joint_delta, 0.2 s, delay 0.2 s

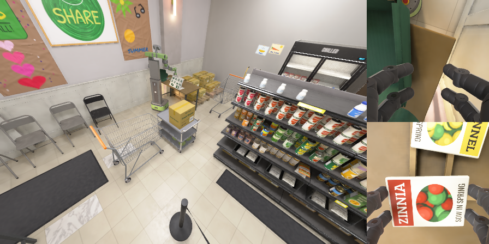R joints 5 28 23 30 30 -98 -49, 610 -246 63, 0 0 -100, 27 96 0, 99, tips 19 -57 147, 18 58 148, -18 57 147, -18 -58 147. L joints 10 -32 56 75 42 -122 -65, 397 251 98, 0 0 -100, 12 99 0, 37, tips 18 27 146, 18 -27 146, -18 -26 146, -18 27 146. Torso joints 814. Base. Camera -2824 -1781 1438, 72 25 -64, 36 -93 5

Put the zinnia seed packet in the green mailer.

R495343618593533427533485t500508501i500488501m500488501r500513501 L501497501503500500499500t500500500i500500500m500500500r500499500
